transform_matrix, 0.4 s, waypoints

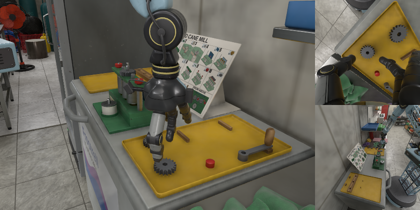R 342 -543 943, 0 1 -100, 91 42 0, 67, tips 0 -46 176, 30 122 159, 0 44 178, -30 125 157. Base. Camera -67 -924 1286, 65 65 -39, 70 -71 0
matrix: -0.417 0.909 -0.005 0.342 0.909 0.417 0.009 -0.543 0.010 0.000 -1.000 0.943; gripper: 0.067; thumb: 0.000 -0.046 0.176; index: 0.030 0.122 0.159; middle: 0.000 0.044 0.178; ring: -0.030 0.125 0.157
base: 0.000 0.000 0.000

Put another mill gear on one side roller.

matrix: -0.417 0.909 -0.004 0.344 0.909 0.417 0.009 -0.546 0.010 0.000 -1.000 0.915; gripper: 0.058; thumb: 0.000 -0.043 0.176; index: 0.030 0.124 0.158; middle: 0.000 0.040 0.178; ring: -0.030 0.123 0.158
base: 0.000 0.000 -0.001
